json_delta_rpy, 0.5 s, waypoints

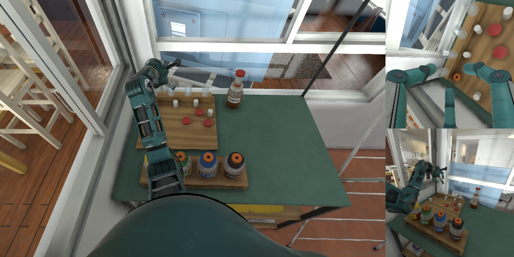R 716 25 245, 59 -20 -78, -75 23 -62, 53, tips 0 -34 153, 30 17 153, -30 17 152. Base. Head -8 55. Camera 101 -10 761, 57 -8 -82, -14 -99 0

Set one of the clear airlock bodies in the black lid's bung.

{"arm": {"position": {"x": 109.2, "y": 66.4, "z": -14.4}, "rotation": {"roll": -0.4, "pitch": -2.2, "yaw": 16.2}, "thumb": {"thumb_x": 0.0, "thumb_y": 0.1, "thumb_z": 0.0}, "index": {"index_x": 0.1, "index_y": 0.0, "index_z": -0.1}, "middle": {"middle_x": 0.1, "middle_y": 0.4, "middle_z": -0.1}}, "head": {"pan": 0.2, "tilt": 0.0}}
